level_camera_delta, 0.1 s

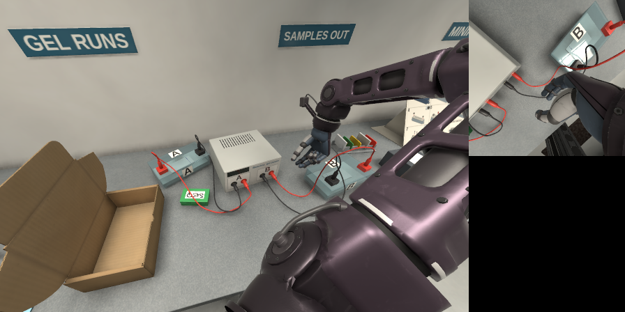R 189 337 373, -67 67 -32, 65 74 20, 28, tips 12 19 104, 20 59 105, 5 59 105, -8 34 55, -18 32 50. Base. Head -50 40. Camera 501, 0 65 76, 100 0 0

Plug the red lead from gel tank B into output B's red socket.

R483458483499500500501t500500500i500500500m500499500l500501500 B500500500
